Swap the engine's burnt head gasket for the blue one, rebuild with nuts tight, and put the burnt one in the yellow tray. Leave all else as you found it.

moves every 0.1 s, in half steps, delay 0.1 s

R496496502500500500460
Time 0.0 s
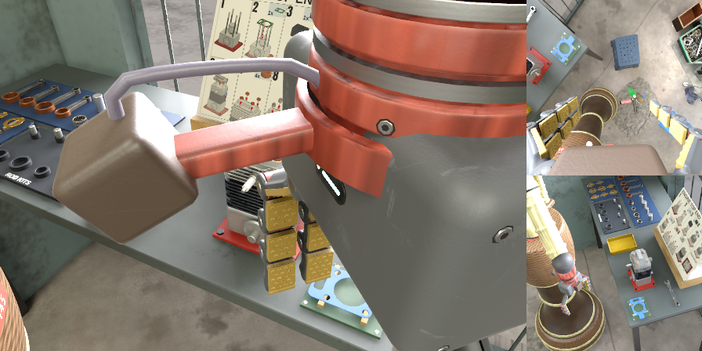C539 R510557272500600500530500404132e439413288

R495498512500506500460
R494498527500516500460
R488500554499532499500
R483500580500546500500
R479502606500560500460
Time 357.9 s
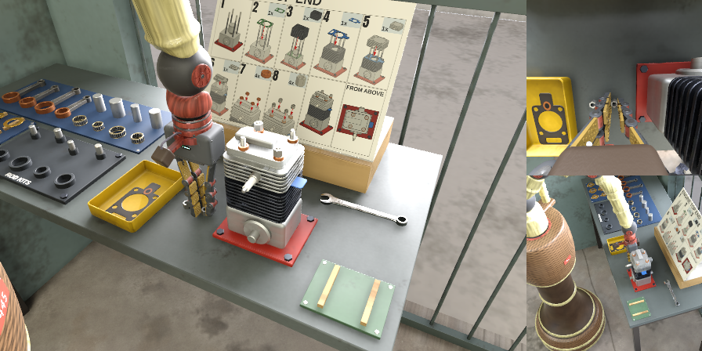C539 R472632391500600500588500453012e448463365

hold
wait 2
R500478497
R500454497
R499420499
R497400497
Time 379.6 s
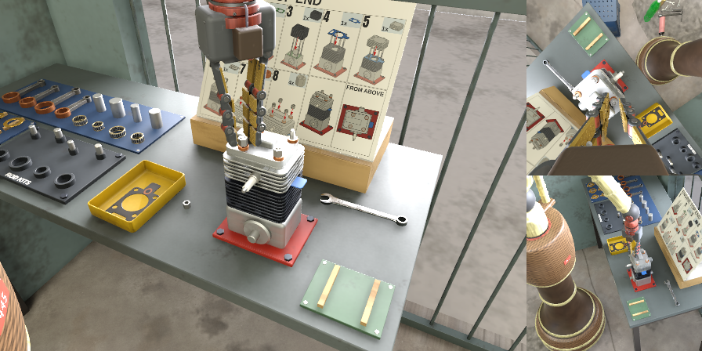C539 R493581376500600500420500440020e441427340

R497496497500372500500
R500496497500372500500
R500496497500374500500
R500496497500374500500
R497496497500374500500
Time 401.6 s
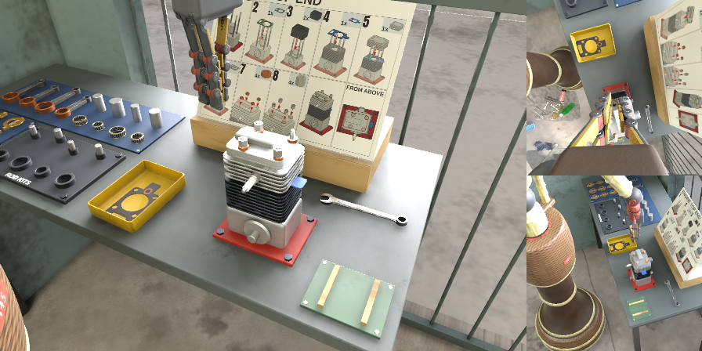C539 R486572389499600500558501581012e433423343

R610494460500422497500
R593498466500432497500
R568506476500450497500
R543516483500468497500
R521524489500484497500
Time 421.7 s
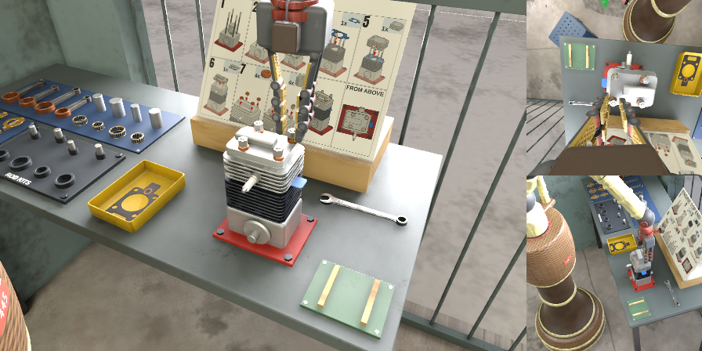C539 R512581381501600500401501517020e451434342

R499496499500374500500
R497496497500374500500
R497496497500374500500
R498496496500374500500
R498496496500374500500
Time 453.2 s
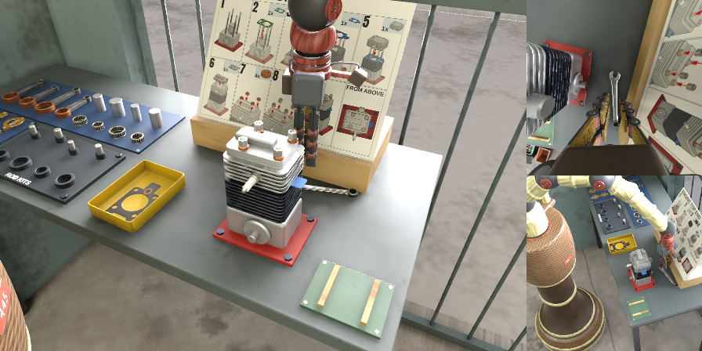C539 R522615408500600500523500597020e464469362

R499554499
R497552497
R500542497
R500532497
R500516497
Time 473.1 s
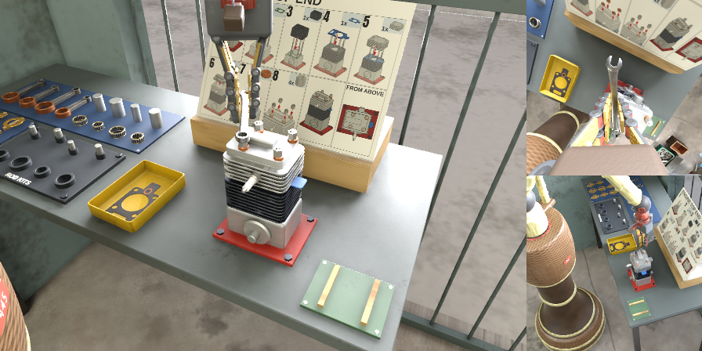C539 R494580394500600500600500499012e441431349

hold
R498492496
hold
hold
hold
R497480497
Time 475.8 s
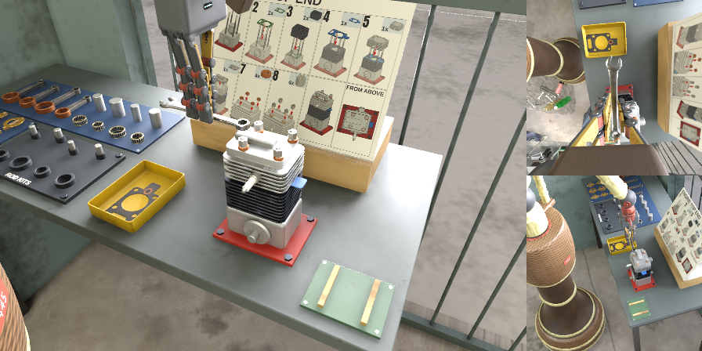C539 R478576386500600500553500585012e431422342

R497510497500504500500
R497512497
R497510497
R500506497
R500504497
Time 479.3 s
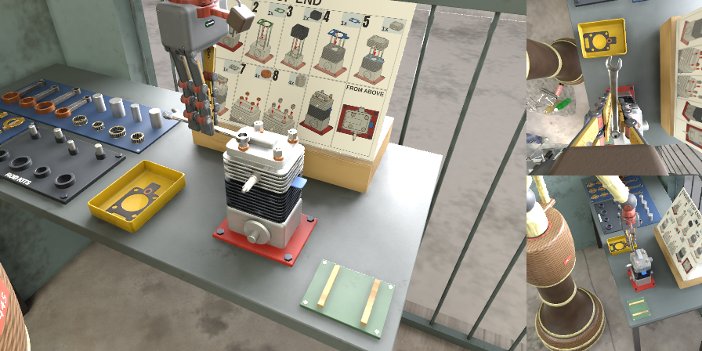C539 R478581386500600500554500584012e434426345

hold
R498496493
hold
R501496493
R503496494
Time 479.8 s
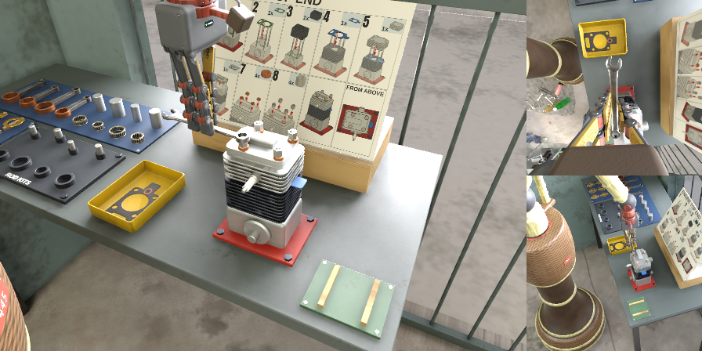C539 R478581386500600500554500584012e434425344

R504496496
R503496497
R501496499
hold
R498496496
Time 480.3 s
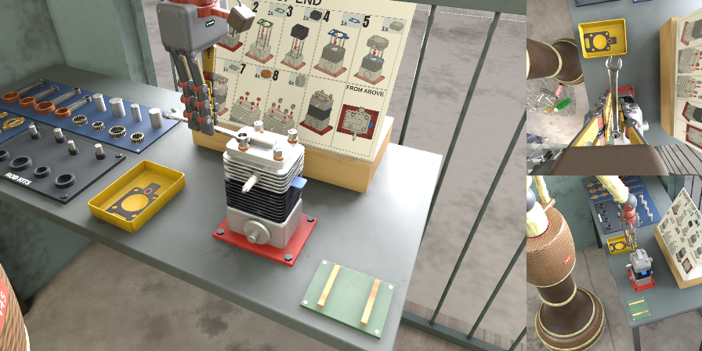C539 R478581386499600500555501584012e434426345

hold
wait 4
R498498496
hold
R498500496
R501500499500504500500
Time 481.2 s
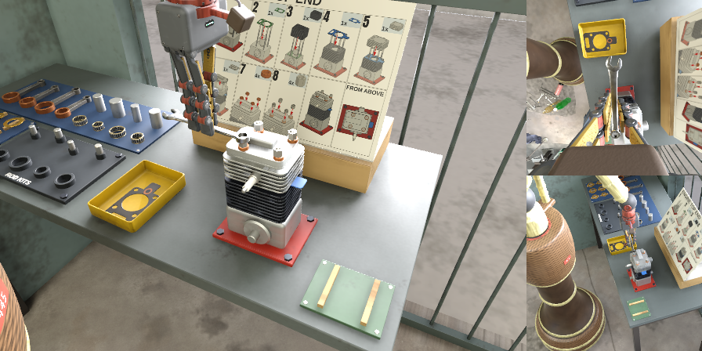C539 R478581386500600500554500584012e434426345

R512500511500524500500
R522498523500544500500
R531498526501554499500
R534498526503556497500
R538498521504556496500
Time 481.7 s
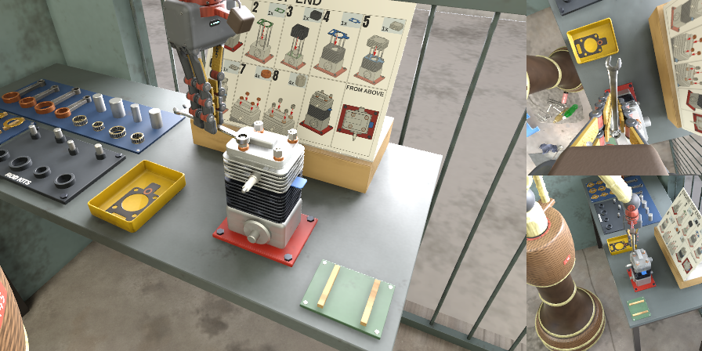C539 R481581389499600498571502570012e436428347

R540498518504556496500
R542498514503556494500
R541498511503554494500
R537498507503546494500
R533498503503536494500
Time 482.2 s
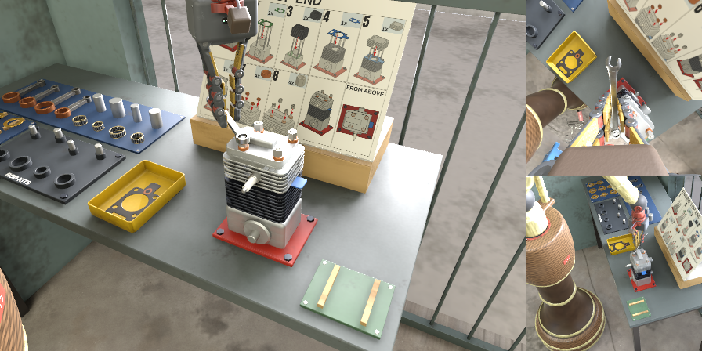C539 R487581393498600499594503533012e440431349

R524498500501522493500
hold
hold
hold
R518498498501512496500
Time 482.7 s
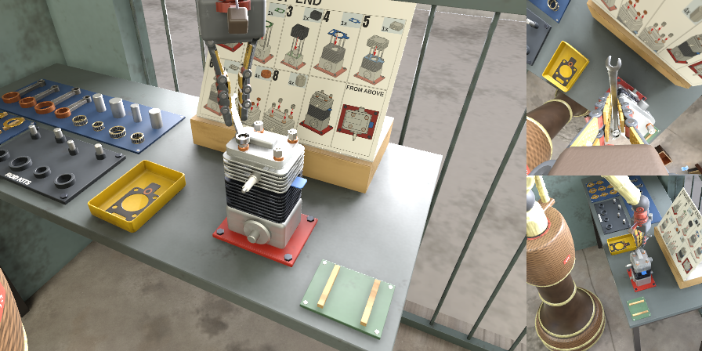C539 R490581394498600499598502520012e441432349

R523498499501518496500
R524498498500520494500
R524498498501520493500
R525498496501520493500
R525498496500522494500
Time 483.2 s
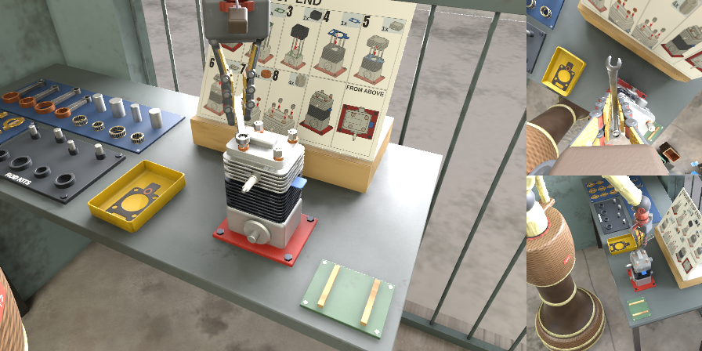C539 R491581394498600500600502509012e442432349

R525498496500522494500
R524498495500520494500
R525498493500520494500
R525498493500520494500
R525498493500520494500
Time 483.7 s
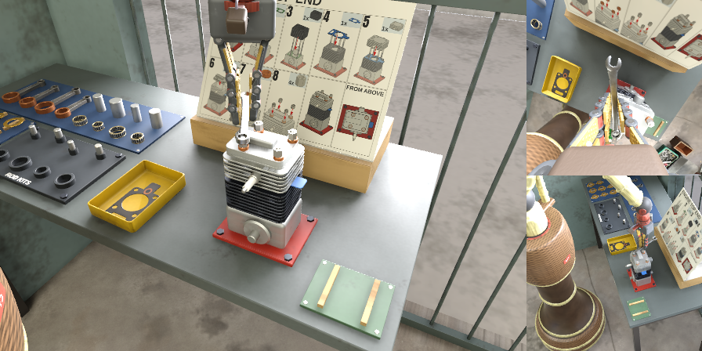C539 R494581394497600500600503496012e444433349

R524498492498520493500
R521498492
R518498492
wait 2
R508498494500498494500
R500496497500490494500
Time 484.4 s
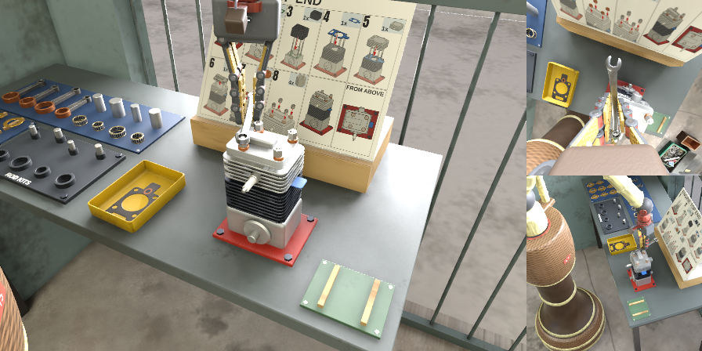C539 R495581394498600500599502488012e445433349

R493496499500482494500
R487496499498478496500
R489496500500482497500
hold
hold
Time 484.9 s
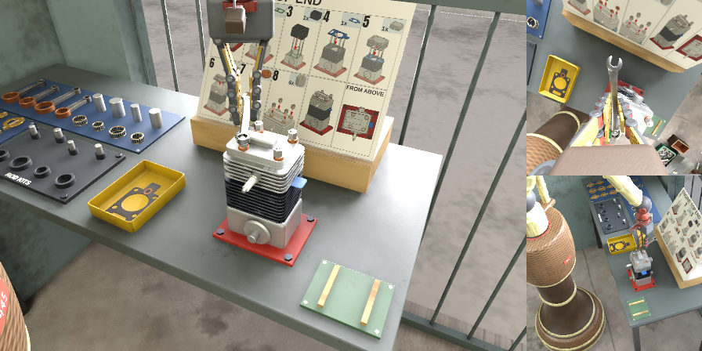C539 R494582394500600499600500499012e442432349

hold
R499494499
R499492499
R499490499
R499488499
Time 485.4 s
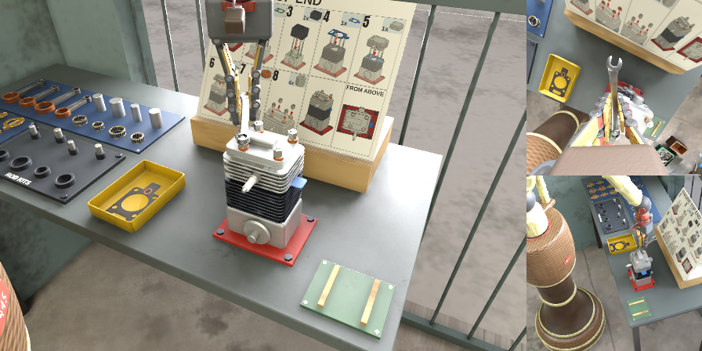C539 R494581394500600500600500499012e442432349

R499488499
R499488499
hold
hold
hold
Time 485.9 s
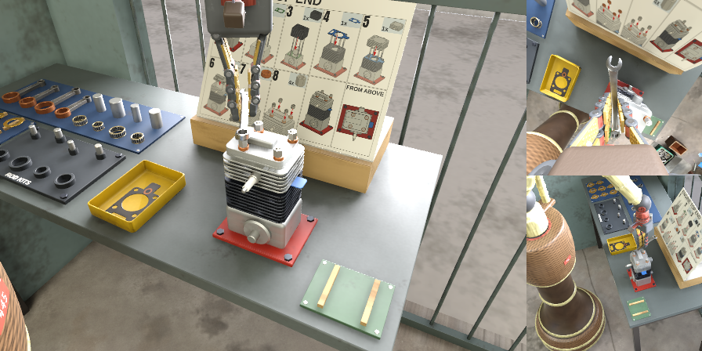C539 R493580394500600500600500499012e441431348

R500478497
R497462497501498499500
R491454495501488499500
R481462488500472500500
R468476481499442501500
R455490475499416501500
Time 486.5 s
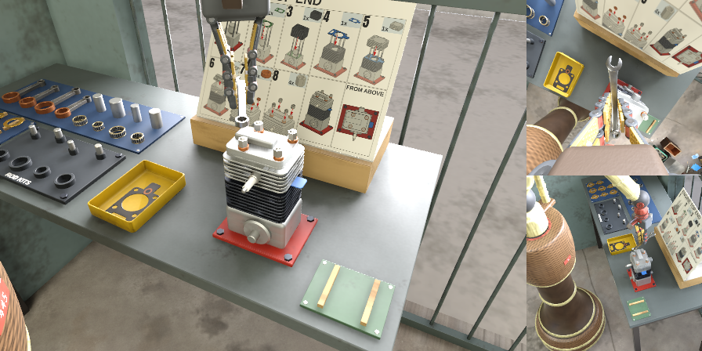C539 R492573394501600500600499508012e437426346

R446498470500400500500
R445496468500400500500
R454498474500416500500
R465504479500438500500
R481512488499464501500
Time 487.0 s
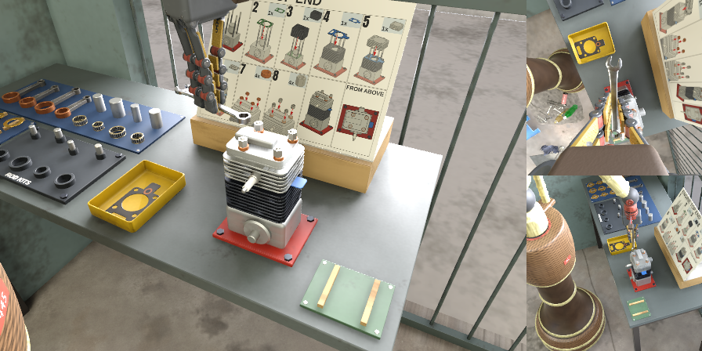C539 R480572387501600500566499575012e431421342

R493514493499484501500
hold
R500500497501500499500
hold
hold
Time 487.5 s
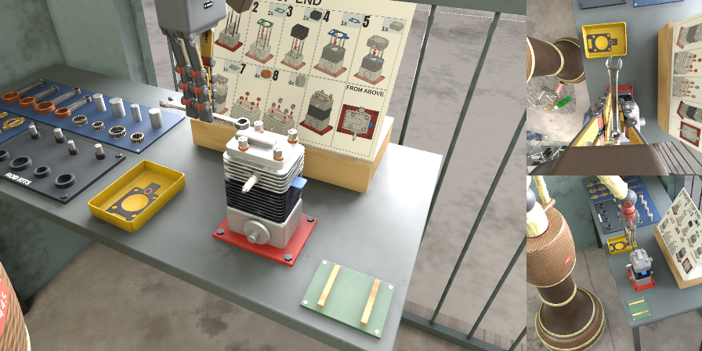C539 R478575386500600500553500585012e431422342

hold
hold
hold
hold
R499502499
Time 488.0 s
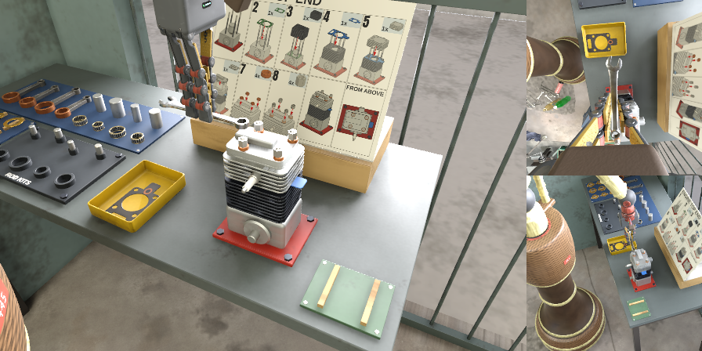C539 R478575386500600500553500585012e431422342

R497508497500502500500
R500514497500504500500
R500512497500504500500
R500512497
R497510497
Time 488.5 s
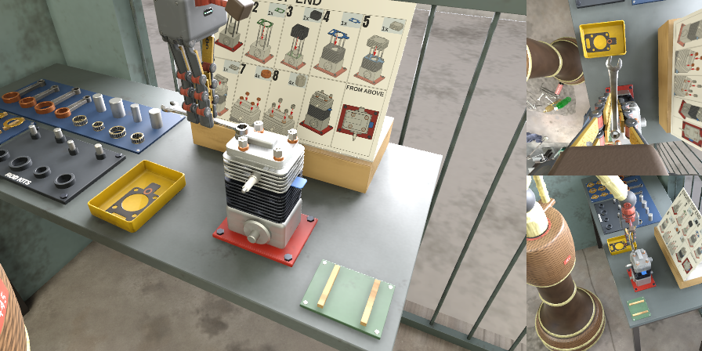C539 R478578386500600500554500584012e432424344

R497506497
R499502499
R500500497
R498502496
hold
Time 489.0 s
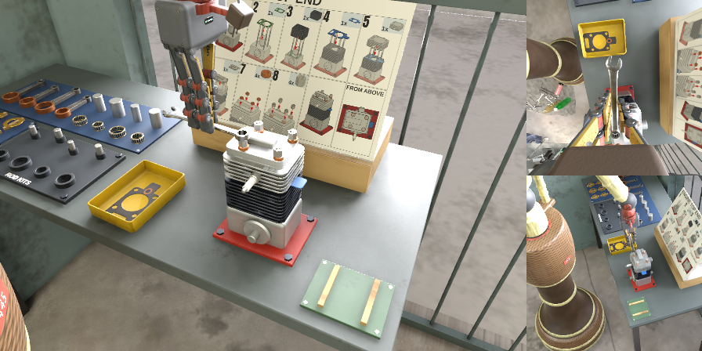C539 R478580386500600500555500584012e433425345

R497500497
hold
R500498497
hold
hold
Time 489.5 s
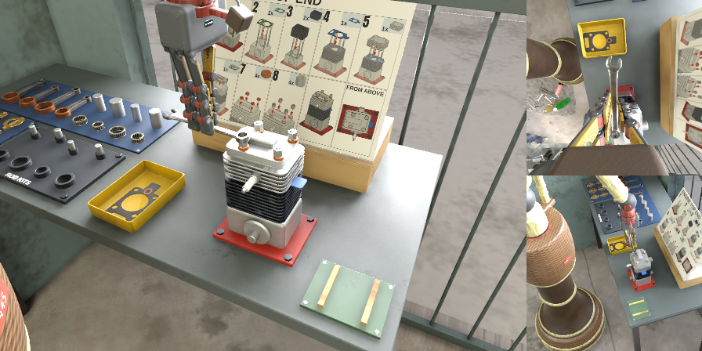C539 R478581386500600500555500584012e434426345

hold
R499498499
hold
R497500497
R500500497500502500500
R501500501500504500500
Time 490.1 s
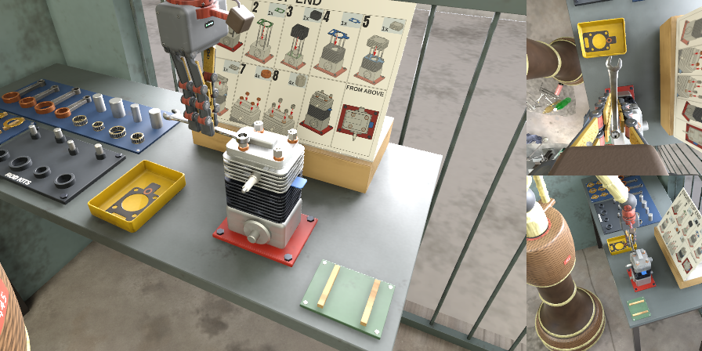C539 R478581386500600500555500584012e434426345

R504498504501508501500
R507496507503510500500
R509496508503510500500
R510496509501510499500
R512496514503512497500
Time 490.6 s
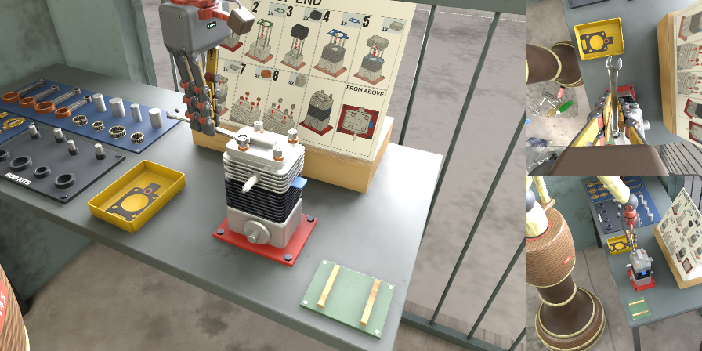C539 R479582387499600499559501581012e435427346

hold
R512496514
hold
hold
R516496515504514496500
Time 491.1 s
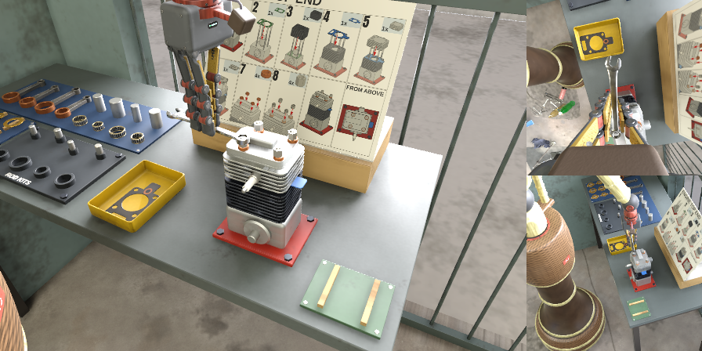C539 R479582387498600498561502579012e436428347

R519496518504520496500
R521496519504524496500
R521496519505524494500
R522496518505522494500
R522496518505522494500
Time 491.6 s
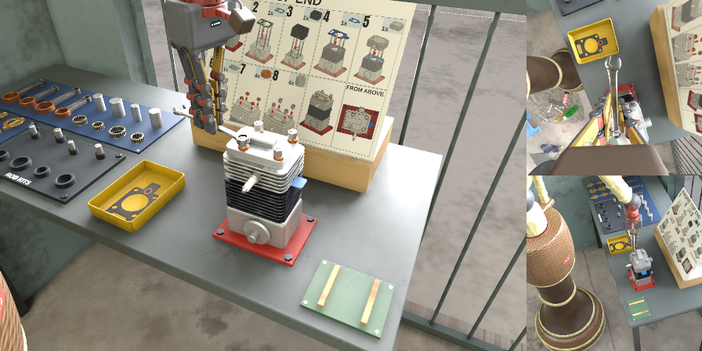C539 R480582388498600498569503572012e437428348

R522496518505524494500
R525496517505524494500
R525498517504524493500
R526498516504524493500
R525498515504524493500
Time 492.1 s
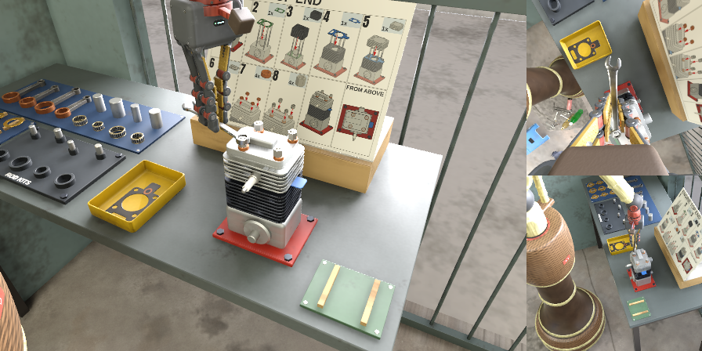C539 R482582390497600498578503562012e438429348

R526498513504524493500
R526498513504522493500
R526498513504524493500
R527498512504524493500
R527498512504524493500
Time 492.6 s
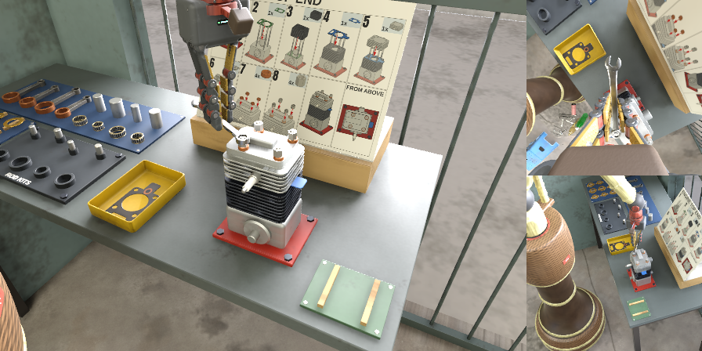C539 R484582391497600499585503552012e439430349

R529498510504524493500
R529498510504524493500
R530498509504524493500
R530498509502524491500
R530498509501526493500
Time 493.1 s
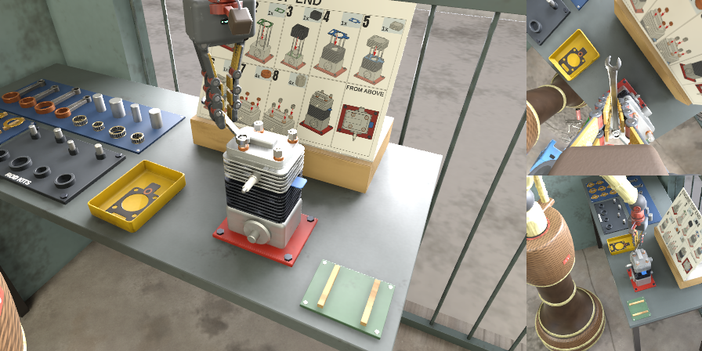C539 R486582392497600499591503541012e440431349

R531498507501526493500
R530498506501526493500
R530498506502524491500
R528498505502520491500
R527498503502518491500
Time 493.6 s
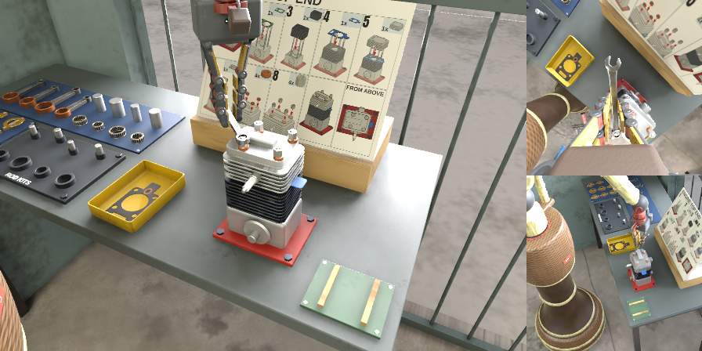C539 R488582393497600499596503529013e441432349

R527498503502516491500
R526498502501516493500
R526498502501516493500
R526498502501516493500
R528498502500520492500
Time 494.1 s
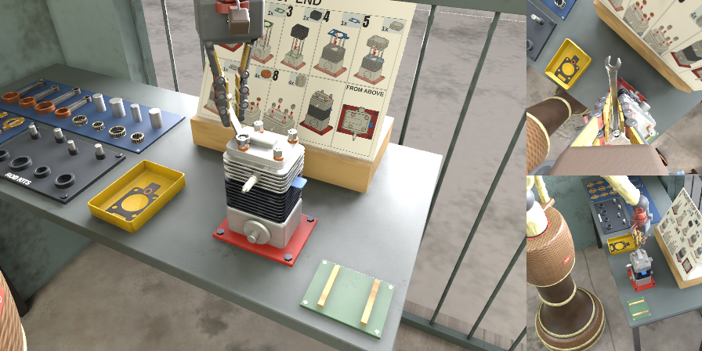C539 R489582393497600500597503524013e442432349

R530498500500522492500
R531498502500522492500
R504498498500500500500
hold
hold
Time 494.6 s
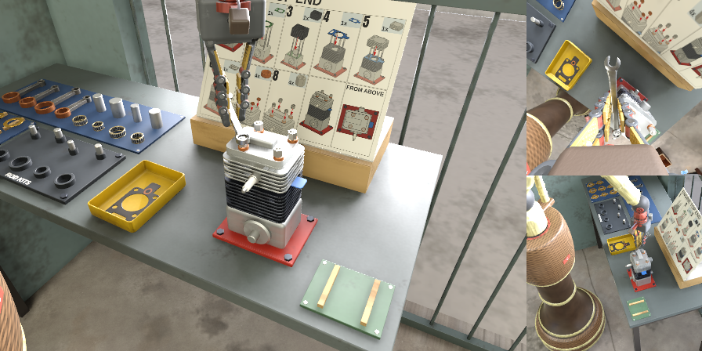C539 R489581393495600499597505524012e442432349

hold
hold
R500498497502498491500
R496498496504490487500
R491500495502486489500
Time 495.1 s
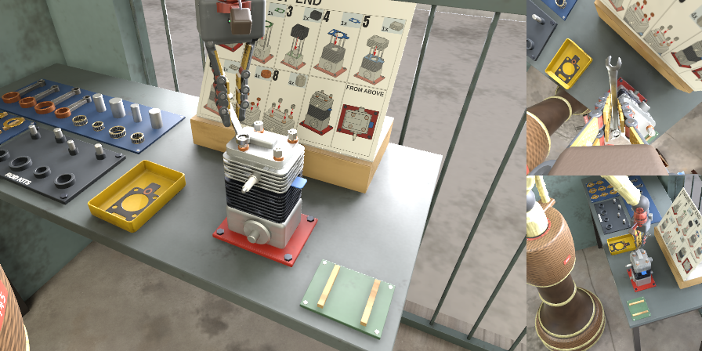C539 R489581393497600500596503526012e441431349

R490498496500482494500
R493498496
R497496497501494499500
hold
hold
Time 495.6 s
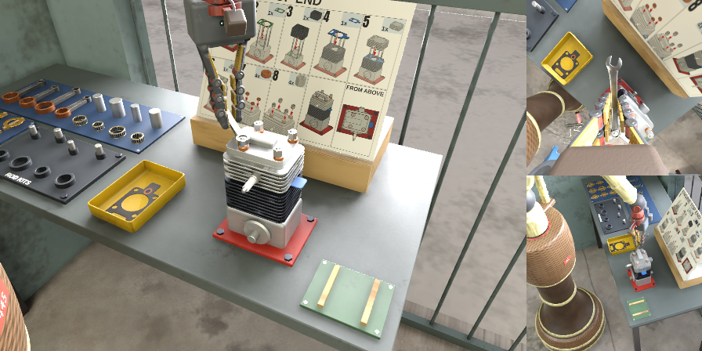C539 R487582393501600500594499534012e438430348

hold
R500492497499500501500
R499490499
R499490499500498503500
R499490499
